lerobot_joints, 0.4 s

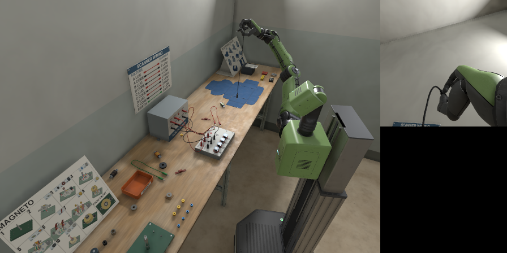R joints 26 111 42 59 142, 360 -638 637, 88 44 -19, 35 -31 89, 2, tips 18 34 107, 18 57 108, 7 46 62, -10 44 56. Torso joints 586. Base. Camera 412 900 1059, 13 -78 -61, -99 -16 -1
{"j1.pos": 26.2, "j2.pos": 110.6, "j3.pos": 41.8, "j4.pos": 58.5, "j5.pos": 141.9, "grip.pos": 2, "thumb_x.pos": 18.0, "thumb_y.pos": 34.2, "thumb_z.pos": 106.7, "index_x.pos": 18.4, "index_y.pos": 56.5, "index_z.pos": 108.3, "middle_x.pos": 6.7, "middle_y.pos": 45.5, "middle_z.pos": 62.1, "ring_x.pos": -10.4, "ring_y.pos": 43.8, "ring_z.pos": 55.8, "t1.pos": 586.4, "forward.pos": 0.0, "left.pos": 0.0, "turn_left.pos": 0.0}

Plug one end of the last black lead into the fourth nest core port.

{"j1.pos": 26.2, "j2.pos": 110.1, "j3.pos": 41.5, "j4.pos": 59.2, "j5.pos": 141.5, "grip.pos": 0, "thumb_x.pos": 19.8, "thumb_y.pos": 44.3, "thumb_z.pos": 101.6, "index_x.pos": 19.8, "index_y.pos": 48.5, "index_z.pos": 103.5, "middle_x.pos": 6.7, "middle_y.pos": 45.5, "middle_z.pos": 62.0, "ring_x.pos": -10.4, "ring_y.pos": 43.5, "ring_z.pos": 55.0, "t1.pos": 634.3, "forward.pos": 0.0, "left.pos": 0.0, "turn_left.pos": 0.0}
